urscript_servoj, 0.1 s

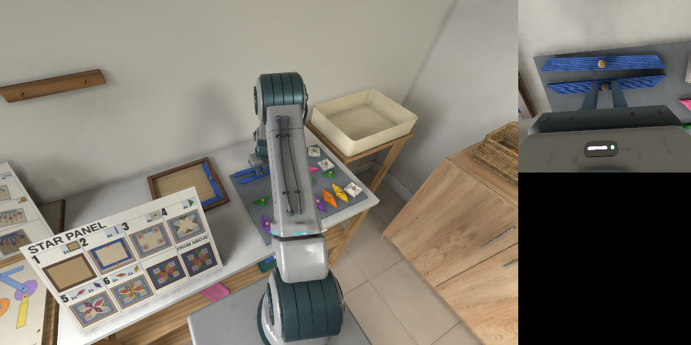R joints 19 54 -1 95 9 24 -28, 604 -183 34, 15 0 -99, 1 -100 0, 24. Torso joints 568. Base. Camera -6 117 797, 60 -28 -75, -43 -90 0
servoj([0.3276, 0.9360, -0.0204, 1.6569, 0.1589, 0.4155, -0.4923])
rq_move(198)
set_torso([0.568])
set_base([0.000, 0.000, 0.0000])

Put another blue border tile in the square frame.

rq_move(254)
set_base([0.000, 0.000, -0.0003])
